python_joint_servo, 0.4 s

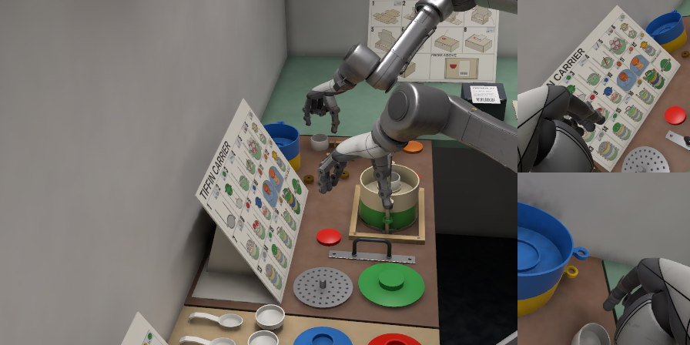R joints 80 59 -101 97 47 -58 108, 755 -296 80, 4 8 -100, 87 -50 0, 45, tips 12 9 134, 16 93 136, 7 47 80, -11 43 71. L joints 73 87 -67 126 76 -54 39, 606 296 262, 0 0 -100, -91 42 0, 104, tips 9 10 133, 25 -112 135, 6 -113 135, -11 -113 131. Torso joints 697. Base. Camera 539 1319 950, 21 -82 -53, -98 -20 -7
right.servo_j([1.404, 1.021, -1.769, 1.688, 0.824, -1.015, 1.893])
right.gripper.move(0.045)
right.move_thumb(0.012, 0.009, 0.134)
right.move_index(0.016, 0.093, 0.136)
right.move_middle(0.007, 0.047, 0.080)
right.move_ring(-0.011, 0.043, 0.071)
left.servo_j([1.269, 1.516, -1.166, 2.206, 1.331, -0.941, 0.685])
left.gripper.move(0.104)
left.move_thumb(0.009, 0.010, 0.133)
left.move_index(0.025, -0.112, 0.135)
left.move_middle(0.006, -0.113, 0.135)
left.move_ring(-0.011, -0.113, 0.131)
torso.move(0.697)
base.move(0.000, 0.000, 0.000)

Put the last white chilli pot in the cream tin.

right.servo_j([1.351, 1.007, -1.768, 1.620, 0.785, -0.961, 1.882])
right.move_index(0.016, 0.094, 0.136)
left.servo_j([1.269, 1.516, -1.166, 2.206, 1.332, -0.942, 0.684])
